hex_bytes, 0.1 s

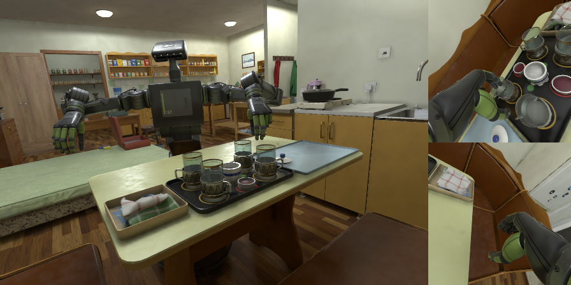R -507 174 779, 1 99 -14, 13 -14 -98, 60, tips 15 10 125, 21 84 125, 4 85 126, -12 84 122, -28 87 109. L 145 178 825, 0 100 0, -12 0 99, 59, tips 15 -11 125, 24 -84 125, 6 -85 125, -10 -40 66, -21 -39 60. Base. Camera 328, -2 23 97, 100 7 0

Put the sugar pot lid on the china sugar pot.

80080080080080080060180080080080080080080080080080080080080080080073586C8058008008006C980081F7FF800800800800800800800800800800800800800800800
